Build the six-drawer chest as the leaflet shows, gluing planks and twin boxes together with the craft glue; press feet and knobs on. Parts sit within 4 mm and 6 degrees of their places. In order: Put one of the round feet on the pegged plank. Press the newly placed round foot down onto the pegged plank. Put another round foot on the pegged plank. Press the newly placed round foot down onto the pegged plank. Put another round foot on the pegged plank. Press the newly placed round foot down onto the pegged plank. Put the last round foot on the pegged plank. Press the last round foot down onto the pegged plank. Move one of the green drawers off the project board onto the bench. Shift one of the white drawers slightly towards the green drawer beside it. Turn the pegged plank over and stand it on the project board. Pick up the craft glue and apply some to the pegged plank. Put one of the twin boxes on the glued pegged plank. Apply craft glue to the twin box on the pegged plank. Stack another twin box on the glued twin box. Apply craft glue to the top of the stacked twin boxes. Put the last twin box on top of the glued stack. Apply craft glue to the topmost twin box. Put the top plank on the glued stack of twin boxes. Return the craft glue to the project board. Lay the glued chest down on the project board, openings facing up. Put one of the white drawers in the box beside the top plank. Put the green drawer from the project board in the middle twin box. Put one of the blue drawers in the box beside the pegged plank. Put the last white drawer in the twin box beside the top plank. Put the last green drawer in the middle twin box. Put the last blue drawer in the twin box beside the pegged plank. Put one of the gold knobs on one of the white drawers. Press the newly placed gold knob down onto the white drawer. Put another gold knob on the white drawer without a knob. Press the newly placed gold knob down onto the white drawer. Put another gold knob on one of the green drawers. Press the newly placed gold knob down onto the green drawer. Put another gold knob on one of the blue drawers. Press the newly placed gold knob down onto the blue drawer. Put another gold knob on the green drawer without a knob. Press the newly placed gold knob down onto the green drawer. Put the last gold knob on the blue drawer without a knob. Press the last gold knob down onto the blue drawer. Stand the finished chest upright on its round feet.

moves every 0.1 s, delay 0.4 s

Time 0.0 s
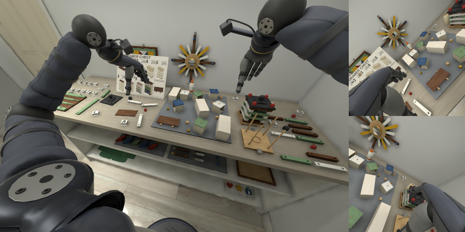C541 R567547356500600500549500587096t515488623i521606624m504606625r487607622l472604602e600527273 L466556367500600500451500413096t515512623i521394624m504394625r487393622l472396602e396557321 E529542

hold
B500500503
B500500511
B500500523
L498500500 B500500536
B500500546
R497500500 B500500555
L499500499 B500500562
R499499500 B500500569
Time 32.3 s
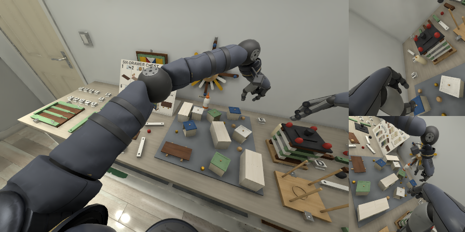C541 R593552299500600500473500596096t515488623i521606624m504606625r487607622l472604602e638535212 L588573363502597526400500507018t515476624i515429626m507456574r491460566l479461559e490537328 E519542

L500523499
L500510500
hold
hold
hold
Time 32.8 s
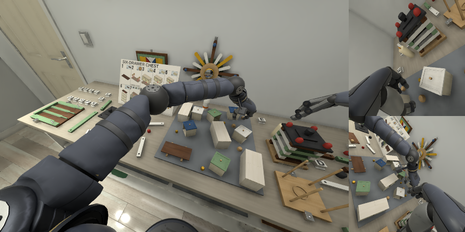C541 R593552299500600500473500596096t515488623i521606624m504606625r487607622l472604602e638535212 L588599363502597526400500507019t515477624i515429626m507456574r491460566l479461559e488550331 E519542

hold
L500511503
L500521506
L500525506
L501521506
L500518505
L499514504
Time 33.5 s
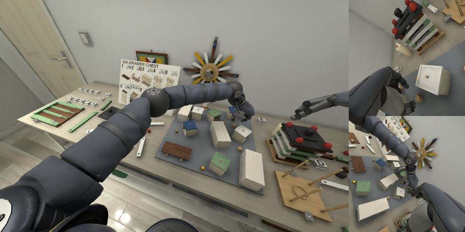C541 R593552299500600500473500596096t515488623i521606624m504606625r487607622l472604602e638535213 L588604364502597526400500507019t515477624i515429626m507456574r491460566l479461559e488553331 E519542

L500508502
hold
hold
Lt500496501i500505500
hold
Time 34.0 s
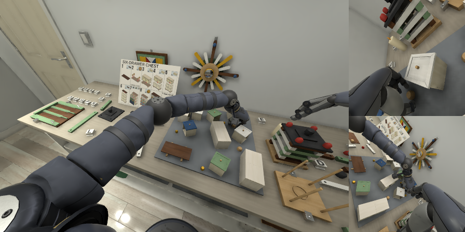C541 R593552299500600500473500596096t515488623i521606624m504606625r487607622l472604602e638535212 L588615366502597526400500507019t515477624i515429626m507456574r491460566l479461559e490560329 E519542

Lt500495500i500506500
Lt500494500i500506500
Lt500494500i500506500
Lt500498500
Lt500496498i500505498r499500499
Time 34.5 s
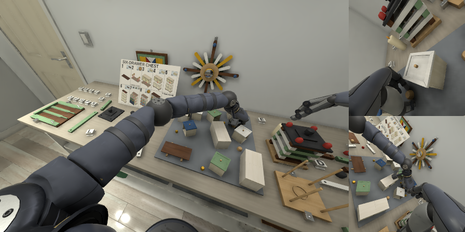C541 R593552299500600500473500596096t515488623i521606624m504606625r487607622l472604602e638535212 L588616367502597526400500507013t515473625i515433626m507456574r491460566l479461559e491560329 E519542

Lt501492497i502509497m500500497r500500497l500500498
Lt501491497r500500497
Lt501490498i501509498m500500497r500500497l501500497
Lm500500497r500500497
Lm500500497r500500497l501500498
Lm500500497r500500497l500500498
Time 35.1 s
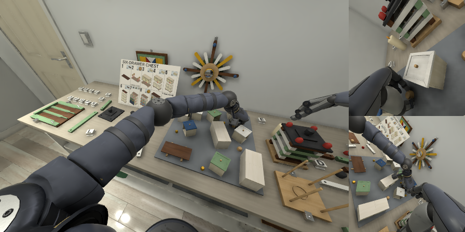C541 R593552299500600500473500596096t515488623i521606624m504606625r487607622l472604602e638535212 L588616367502597526400500507008t515471624i515438625m507456573r490460565l479461559e491560329 E519542

L499498500
L497488501m500500497r500500497l500500498e498489503
L493476502500499500500
L479468505500497500500m500500497r500499498l500499498
L464467509500496500500
